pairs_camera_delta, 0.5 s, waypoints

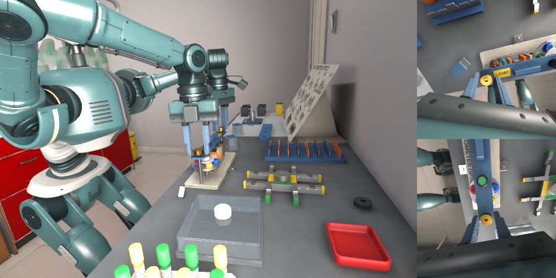R -25 25 578, 8 95 29, 98 -3 -18, 33. L 39 -41 773, 7 95 29, -69 26 -68, 33. Base. Camera 290, -8 -95 -29

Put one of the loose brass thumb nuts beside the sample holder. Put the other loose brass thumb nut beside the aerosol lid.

R: position x=-1 y=+0 z=+0 rotation rx=+1.8 ry=+21.1 rz=+6.3 | L: position x=+0 y=+0 z=+0 rotation rx=+1.8 ry=+21.1 rz=+6.2 | base forward=+0 left=+0 turn_left=+0.0
